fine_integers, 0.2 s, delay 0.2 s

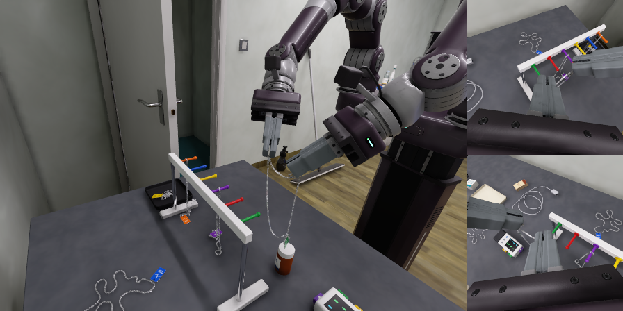R 583 125 1106, 40 65 -64, 85 -52 0, 2. L 567 194 1103, 66 -34 -68, -45 -89 1, 2. Base. Camera 804 481 1292, -34 -83 -44, -93 35 6
58300,12488,110597,-22011,-12323,-10345,212,56743,19372,110312,26400,-6233,11574,211,0,0,0

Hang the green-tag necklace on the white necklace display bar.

61416,13366,109128,-22032,-12150,-10494,360,59823,20025,108939,26410,-6098,11831,332,-5,5,0
